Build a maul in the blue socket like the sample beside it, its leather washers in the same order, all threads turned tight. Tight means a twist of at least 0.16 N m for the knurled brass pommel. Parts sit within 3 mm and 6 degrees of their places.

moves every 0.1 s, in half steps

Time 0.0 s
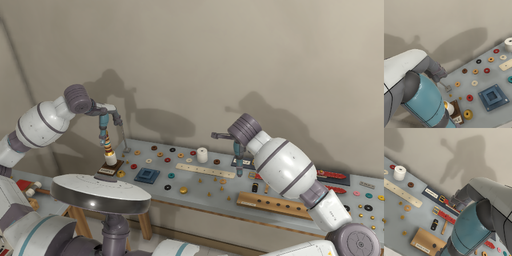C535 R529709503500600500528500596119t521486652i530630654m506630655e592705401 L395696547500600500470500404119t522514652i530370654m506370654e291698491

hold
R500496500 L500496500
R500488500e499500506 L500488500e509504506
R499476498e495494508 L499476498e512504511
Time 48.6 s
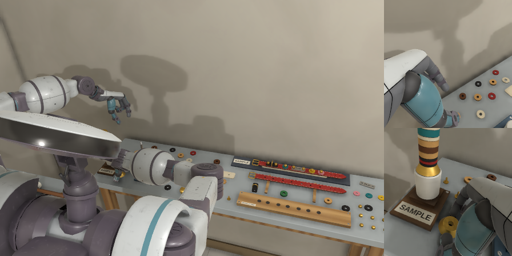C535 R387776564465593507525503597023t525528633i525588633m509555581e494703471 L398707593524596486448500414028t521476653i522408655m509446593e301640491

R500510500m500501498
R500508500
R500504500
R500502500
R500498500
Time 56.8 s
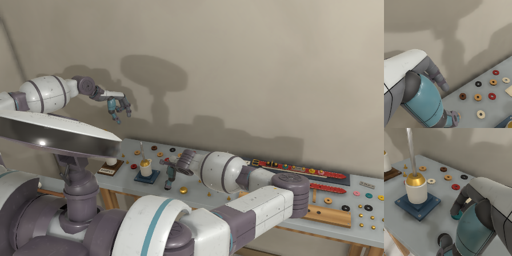C535 R449766539459591499498500600029t524524633i524593635m509555591e557691439 L398707593524596486448500414028t521476653i522408655m509446593e301640491

R509548487499488503500
R500530496501494502500
hold
hold
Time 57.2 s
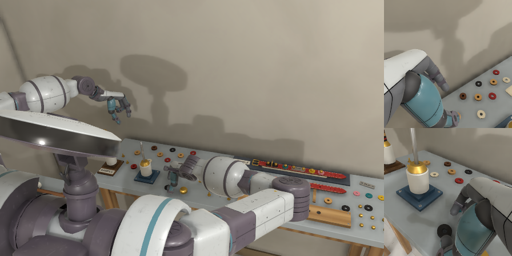C535 R449771538458591498494500600029t524524633i524593635m509554592e557693438 L398708594524596486448500414028t521476653i522408655m509446593e301640491

hold
R492512498t500501500i500498500
R485524495t500504500i501495500
R486528497t500504500
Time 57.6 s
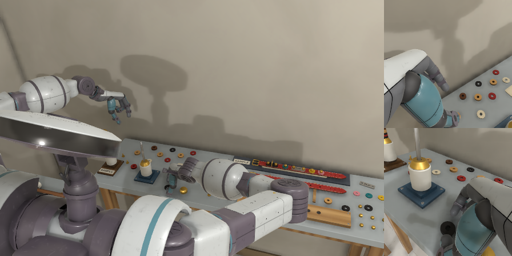C535 R447775537458591498494500600025t524526633i525589635m509554592e556695438 L398708594524596486448500414028t521476653i522408655m509446593e301640491

R493520500t500505500i501495500
R497512499i501495500
Rt500503500i500495500
Ri500495500
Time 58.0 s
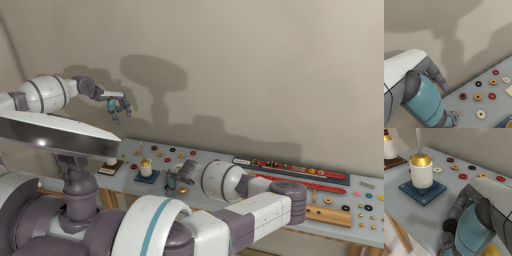C535 R447776537458591498494500600018t525530633i526583635m509554592e555697438 L398708593524596486448500414028t521476653i522408655m509446593e301640491

Rt499503500i500495500
Ri501495500
Rt500504500i501495500
Rt500504500i501495500
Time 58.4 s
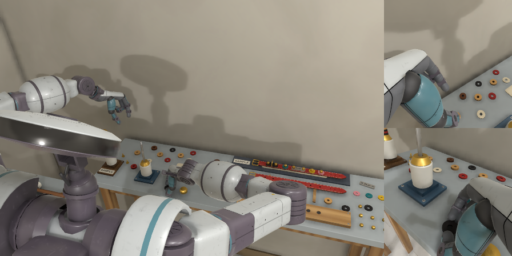C535 R447776537458591498494500600014t525532633i526579636m509554592e555697438 L398708593524596486448500414028t521476653i522408655m509446593e301640491

R500498500t500501500i500498499e500490504
R500480500t500503499i500497498m500500498e504480507
R498456501t500504498i501495497m500499496e509474506
R494428509t500502498i501497498
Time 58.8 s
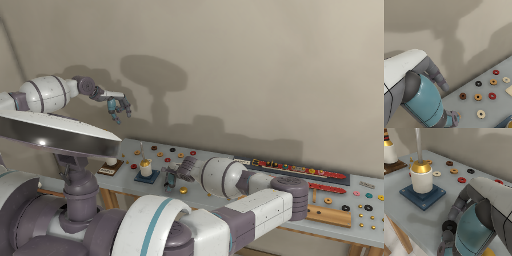C535 R447770537458591498495500600013t525533634i526579636m509554590e556694439 L398708594524596485448500414028t521476653i522408655m509446593e301640491

R485408514m500500496
R477400524t499501499m500500496e493444530
R470402531
R466402539m500501497
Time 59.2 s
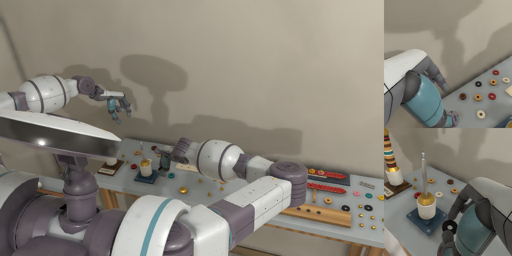C535 R442749543458591498495500600013t524533633i527579635m509554585e556684444 L398707593524596486448500414028t521476653i522408655m509446593e301640491

R467406538t500501499i500497499e477448541
R467402538e477442541
R467402538
R464416540
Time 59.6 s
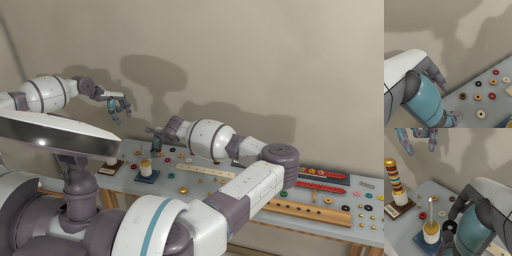C535 R434730551458591498495500600014t525533633i526579636m509555584e550673452 L398708593524596485448500414028t521476653i522408655m509446593e301640491

R462430544
R464458540
R470480534e466484529
R484496522500500500500
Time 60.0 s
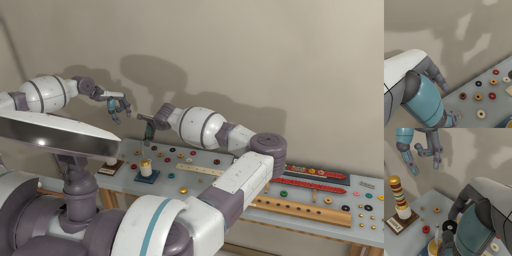C535 R427722559458591497494500600014t525533633i526579636m509555584e542668459 L398708594524596486448500414028t521476653i522408655m509446593e301640491

hold
hold
hold
R486500500
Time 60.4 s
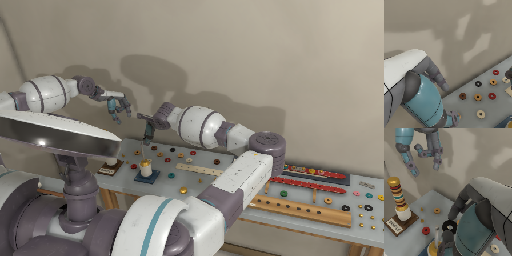C535 R427722559458591498494500600014t525533633i526579636m509555584e541667460 L398708593524596486448500414028t521476653i522408655m509446593e301640491

R471502500501500502500
R467504500
R476506499
R484508498
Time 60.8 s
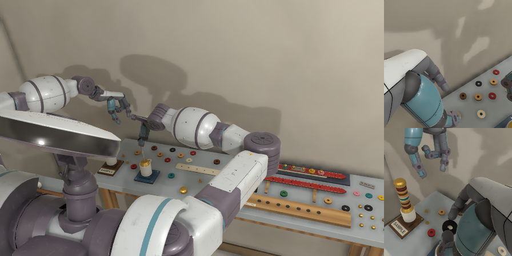C535 R421722559457590498494500600014t525533633i526579636m509555584e538669462 L398708594524596486448500414028t521476653i522408655m509446593e301640491

R492510498
R498514501
R501518502
R500526500
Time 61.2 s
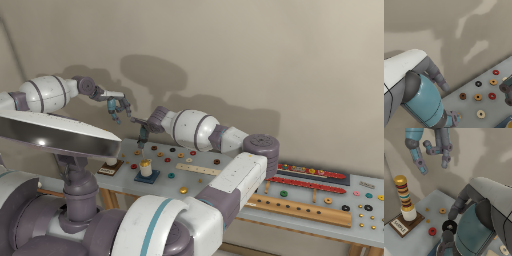C535 R420726559457590498494500600014t525533633i526579636m509555584e537671463 L398708594524596486448500414028t521476653i522408655m509446593e301640491

R500532500e499512498
R500542500e497516499
R501550502e496526498
R500568500e493538497
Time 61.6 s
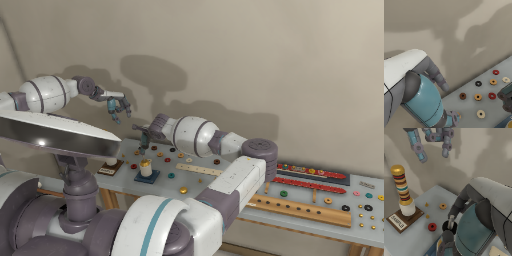C535 R420735559457590498494500600014t525533633i526579636m509555584e537675462 L398708593524596486448500414028t521476653i522408655m509446593e301640491

R500574500e492540495
R500574500e491540494
R501562502e492536495
R500546500e493526497
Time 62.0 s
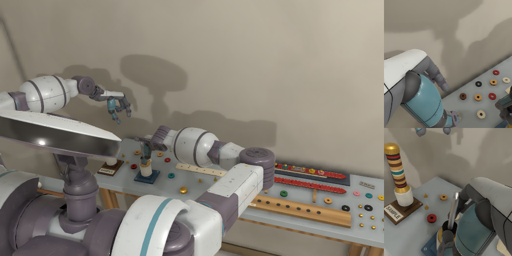C535 R420750559457590498494500600014t525533633i526579636m509555584e535683461 L398708594524596486448500414028t521476653i522408655m509446593e301640491

R500532500
R500512500
hold
R500502500
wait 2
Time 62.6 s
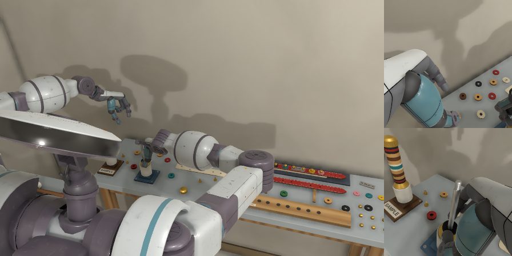C535 R420752559457590498494500600014t525533633i526579636m509555584e534685461 L398708593524596486448500414028t521476653i522408655m509446593e301640491

Lt500504501i499494501
Lt500515502i499483501
Lt500525501i499473500
Lt500531498i500474498
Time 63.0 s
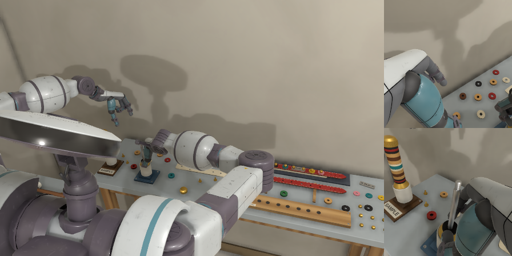C535 R420752559457590498494500600014t525533633i526579636m509555584e534685461 L398708593524596486448500414059t521495655i521385656m509446593e301640491

Lt500524497i501480497
hold
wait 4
Rt499502499i500496498m500500498
Rt499503499i501495498m500500497
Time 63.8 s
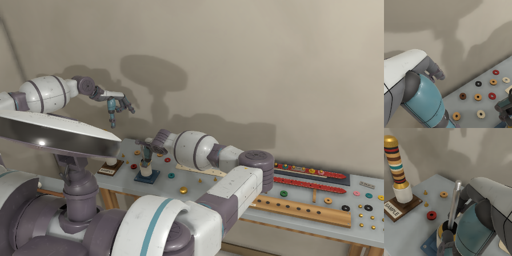C535 R420752559457590498494500600014t525533633i526579635m509555583e534685461 L398708593524596486448500414084t521514652i522373654m509446593e301640491

Lt500495501i499501500
Rt500501499i501498499m500501500 L512508500500494500500t500491501i499504501
R503502501t500499500i499500500m500500502 L527520502501486497500t500489501i499507501
R517498501i500501500 L550534501500478496500t500489501i500507500e527484516
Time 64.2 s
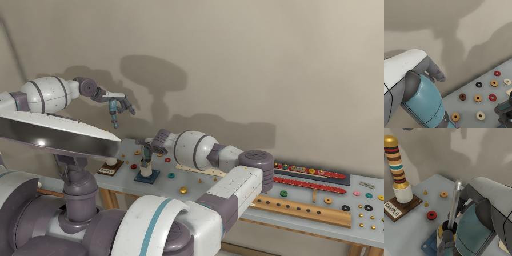C535 R420752559457590498494500600014t525533633i526580635m509555582e534685461 L401710594525596487452500412072t521505653i521380656m509446593e302640492

R537492502t500498500 L565546501498470497500t500489500i500508499
R563488498500502500500t500498500i500502500 L575552499501464497500t500489500
R585490488500506500500t500495500i499506500m500499505e556488461 L579556497501464497500t500489500i500505499
R599496477500510500500t499493500i498509500m500500507e567490449 L579554497500464496500t500491496i500507500e557514533
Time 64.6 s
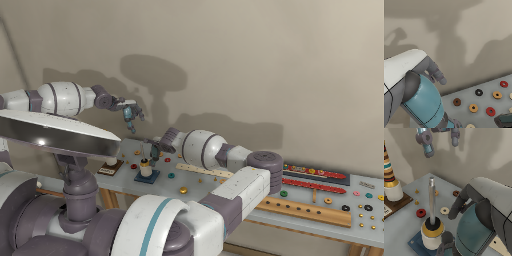C535 R432751558457590499496500600018t525530633i526582636m509554584e542683456 L416720594531595492474500403054t521492653i521389655m509446593e312635497

R604502469500514500500t499492503i499510500m500500507e571496440 L580554498500462496500t501490489i500509496e557532533
R603508464500516500500t499495501m500500505e569502434 L577556501501462497500t502490484i501511490e563534535
R603506464500516500500t500499499e565500432 L579552501501462497500i502510485e572532534
R606506465498516501500e562496429 L580554498501462497500t502495490i502506489e578536533
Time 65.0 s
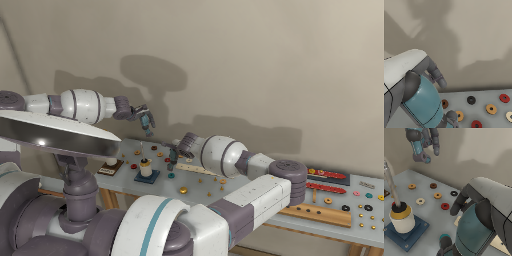C535 R454751552458590504507499600030t524523634i525592636m509554592e557683443 L432731595535594500501500400034t523479638i522403645m509446593e325642505

R608508464498516501500m500500501e559496429 L580556498502462496500i502503492e583540532
R606508465500516500500e554496429 L580556498502462496500t501497496i500500501e588544529
R605508463500514500500e552496429 L580556498502462496500t499500500i499499501e596546526
R604504466500514500500e546492427 L580554498503462498500t499501502i500501499e602546522
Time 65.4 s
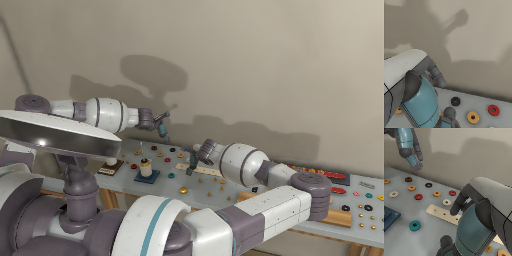C535 R477753545458590509519499598029t524524633i525592636m509554593e569682427 L449742595537593510528499404029t525475633i523405640m509446593e343650511

R606506465497516499500e542490428 L578556500503462498500t500499502i501504497m500500498e608550516
R606506465497516499500e538490430 L580556498503462498500t500495500i501507497m500501496e614552510
R606508465500516500500e537490428 L580556498503462498500t500493499i501507498e619552504
R605510463500516500500e533490429 L573560498503464498500t500495499m500500496e613556498
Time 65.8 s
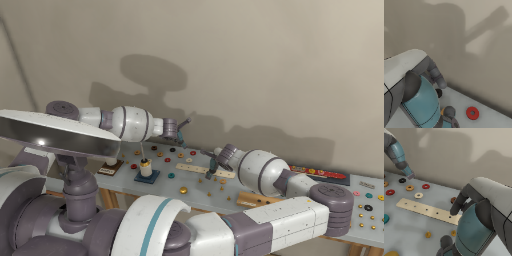C535 R500754538459590513530500595029t524524633i525592636m509554593e578680412 L466754596534591521553500415022t524472634i525412637m509447590e366661514

R606506465500516500500e529486431 L560558502503468498500t500502499i500498499m500500499e602554492
R604506466500516500500e526486433 L540556503502476499500t500506499i499494499m500499504e581550489
R603506464499516498500e524486434 L524550504502484499500e556542488
R603506464499516498500e521486437 L509532503
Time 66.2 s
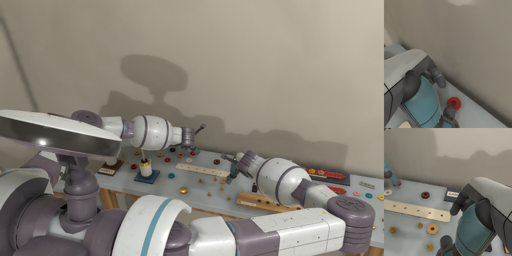C535 R523755531461590518542499591029t524524633i525592636m509554593e584677398 L475766597531591528568499426027t524475633i524408635m509446592e383671512

R603506464500516500500e518486439 L503514501
R605508463500516500500e516486440 L498502501
R606506465500516500500e514484444 L500500500500498500500
R606508465500516500500e511486447
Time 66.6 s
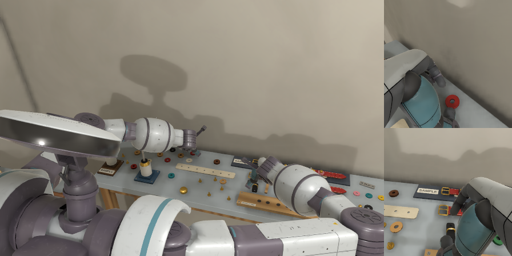C535 R545757524464590522552500586029t524524633i525592636m509554593e588674385 L475767597531591529569500427029t524476633i524407635m509446593e385673512

R607506467500516500500e509484451
R603508464500516500500
R606506465499516498500
R605506463499516498500
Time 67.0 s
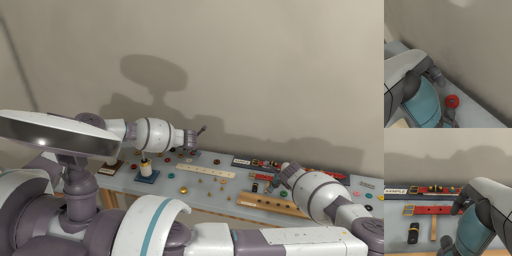C535 R568758518467590526561500579029t524524633i525592636m509554593e590671375 L476767597531591529569500427029t524476633i524407635m509446593e385672512

R604506466500516500500
R604506466500518500500
R606506465500518500500e503486472
R606508465500516500500e502484477
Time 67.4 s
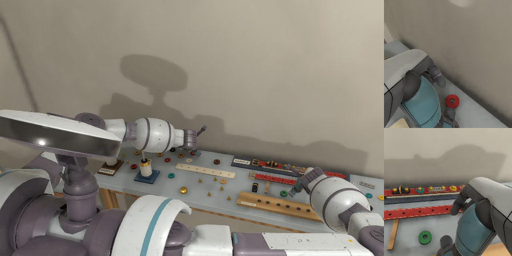C535 R590760511470590530571500571029t524524633i525592636m509554593e590669367 L476767597531591529569500427029t524476633i524407635m509446593e385673512

R604506466500516500500
R606504465499516498500
R605508463499516498500 L499504498
R604506466502516499500
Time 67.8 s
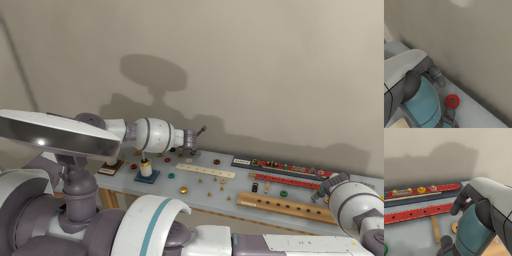C535 R613761504473591533578500562029t524524633i525592636m509554593e591668363 L476768597531591529569499427029t524476633i524407635m509446593e385673511

R606506465500518500500
R606506465499518498500e501496502
R604506466499516498500
R604506466501516497500
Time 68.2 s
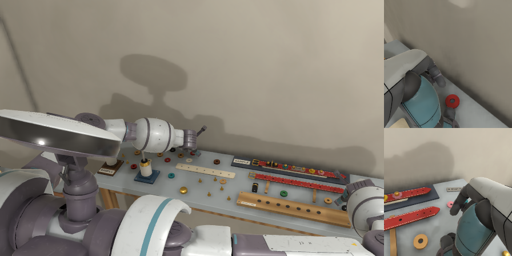C535 R635762497477591536585500553029t524524633i525592636m509554593e591667363 L476767597531591529569500427029t524476633i524407635m509446593e385672512

R606508465500516500500
R595514470500516500500
R580524477499516498500
R550536489499512498500
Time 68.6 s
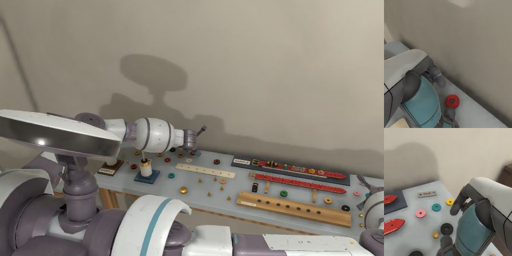C535 R655765491481591538590501543029t524524633i525592636m509554593e590670366 L476767597531591529569500427029t524476633i524407635m509446593e385672512

R523540499501508497500e498514527
R505532504
hold
hold
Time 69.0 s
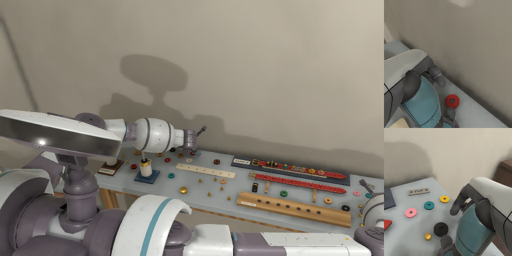C535 R658771491483591539592500540029t524524633i525592636m509554593e590672370 L476768597531591529569500427029t524476633i524407635m509446593e385672512

R500500500
Li500501500
L507512507t500496500i500504500
L514524515t500495500i500505500
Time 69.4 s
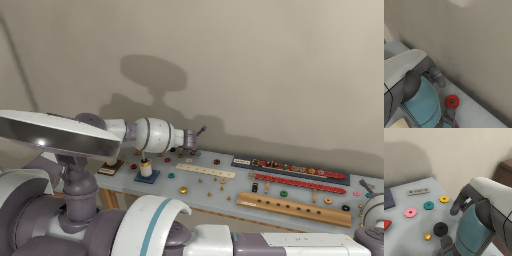C535 R658771491484591539592500539029t524524633i525592636m509554593e590672370 L476768598531591529569500427028t524475633i525409635m509446593e386673511

L514530515t500496500i500505500
L510524512t500496500i500505500
L504514507i500505500
Lt500497500i500505500
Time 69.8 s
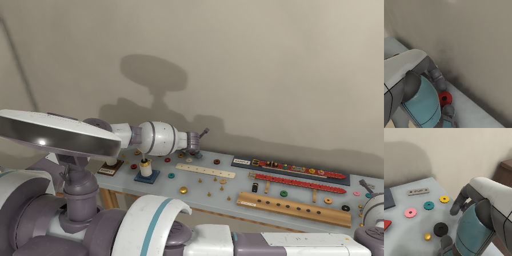C535 R659772491484591539592500539029t524524633i525592636m509554593e590672370 L478774600531591528569499427019t524470633i525415635m509446593e391678510

L500498500t500498500i500505500
Lt500497500i501505500
Lt500497500i501505500
Lt500497500i501505500
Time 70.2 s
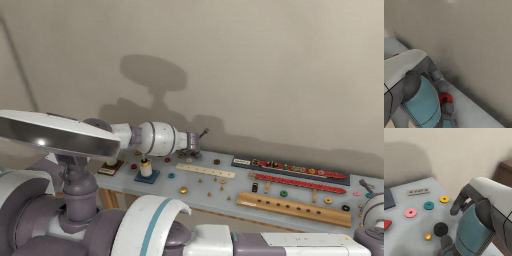C535 R658771491484591539592500539029t524524633i525592636m509554593e590672370 L478773600531591529569499427013t524467633i526421636m509446593e391678510

Lt500500499i500501499
Lt500498499i500503498m500500498
L499484498500502500500t501495498i501505497m500501496
L499460498e485468510
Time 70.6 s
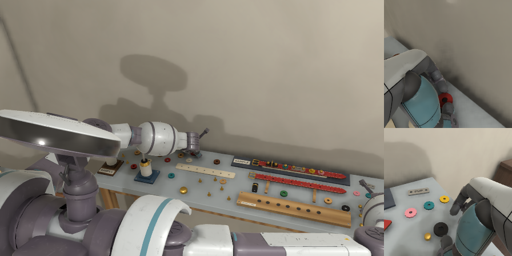C535 R658772491484591539592500539029t524524633i525592636m509554593e590672370 L478772600531591529568500427013t524467634i526421635m509446591e390677510

L487434494500504500500t500494498i501507498m500500496e463448517
L473420484500508500500m500500496e438438518
L452414474500512500500m500500496e408432516
L438414464500516500500t500494497i501507497m500500496e392430513
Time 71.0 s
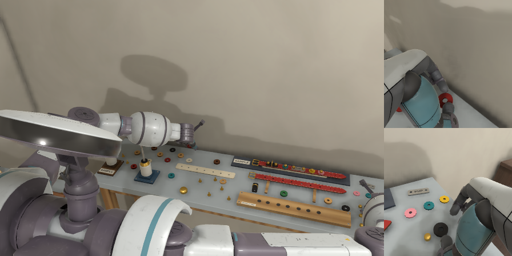C535 R659771491484591539592500540029t524524633i525592636m509554593e590672370 L473756597533590528565500424012t524467634i526421636m509446585e378665513

L429422456498518501500e383434506
L427424454497518499500m500500496e383438499
L429420456497518499500e385440491
L430420457497518499500e389440483
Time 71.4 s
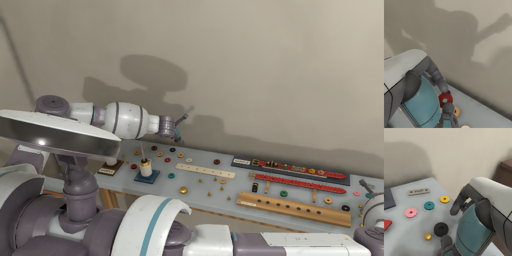C535 R658771491484591539592500540029t524524633i525592636m509554593e590672370 L459739587536590524554501416012t524466634i526421636m509446581e354651513

R500500500 L429422456497518499500m500499498
L429422456497516499500
L427424454497516502500e395454466
L427426454498518501500e396454460
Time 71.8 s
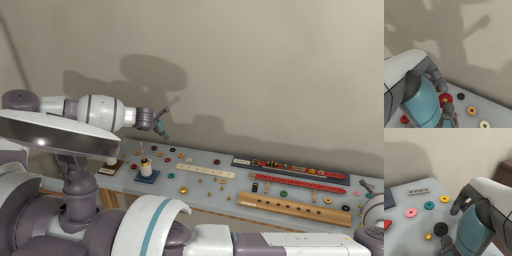C535 R658771491484591539592500540029t524524633i525592636m509554593e590672370 L444723577538590519544501410013t524466634i526421636m509445579e331641507

L421438451497520499500e390466452
L413458446497520499500e382482443
L412478448497520499500e390496440
L415508445498518501500e397510440
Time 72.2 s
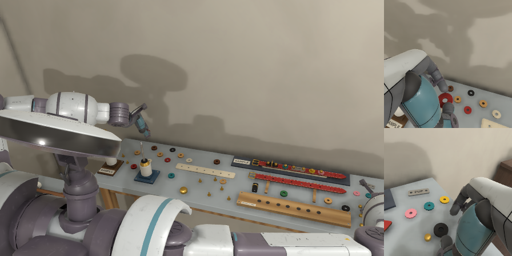C535 R658771491484591539592500540029t524524633i525592636m509554593e590672370 L427713566541590514531501405013t524466634i526421636m509445579e308636495

L429526456498516501500
L449524469499512498500
L472518482
L490508492
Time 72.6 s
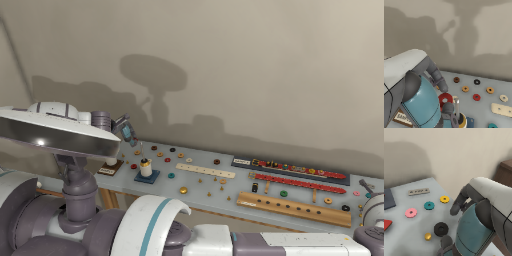C535 R658771491484591539592500540029t524524633i525592636m509554593e590672370 L416718558542590510523500403013t524466634i526421636m509445579e295640486

hold
hold
L513502506499500503500
L526504512
